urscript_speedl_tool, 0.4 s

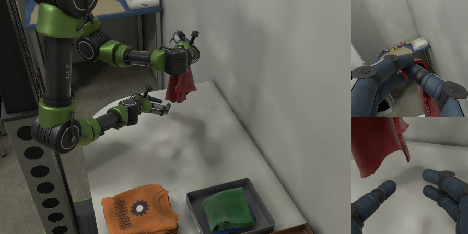R -46 967 1202, 71 46 53, 60 0 -80, 33, tips 0 -25 146, 12 24 147, -12 24 147. L 22 715 1301, -20 1 98, 87 45 18, 0, tips 0 2 145, 12 -3 146, -12 -5 146. Base. Camera 1152, 0 65 76, 100 0 0

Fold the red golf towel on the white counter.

speedl(in_tool([0.045, -0.012, 0.098, -0.08, 0.06, 0.05]), a=5) # right
rq_move(192) # right
set_thumb([0.000, 0.003, 0.000]) # right
set_index([0.000, -0.003, 0.000]) # right
set_middle([0.000, -0.002, -0.001]) # right
speedl(in_tool([0.000, 0.000, 0.000, 0.00, 0.00, 0.00]), a=5) # left
rq_move(255) # left
set_thumb([0.000, 0.000, 0.000]) # left
set_index([0.000, 0.000, 0.000]) # left
set_middle([0.000, 0.000, 0.000]) # left
set_base([0.000, 0.000, 0.000])
